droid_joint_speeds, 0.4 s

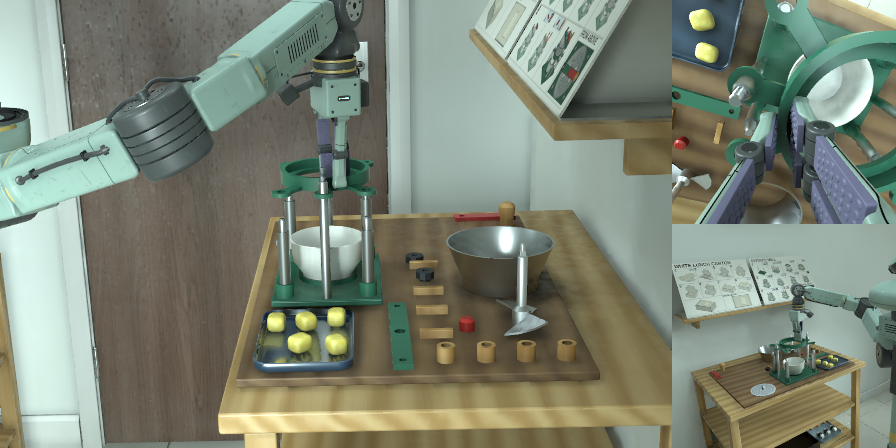R joints 39 107 -71 93 -70 106 -138, 711 95 204, -1 2 -100, -31 95 2, 10. Torso joints 618. Base. Camera 741 -1438 589, -2 96 -29, 100 1 -3

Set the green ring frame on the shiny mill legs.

[0.05, -0.15, -0.13, 0.18, -0.13, -0.15, 0.05, 1.00, 0.000, 0.000, 0.000, 0.000]
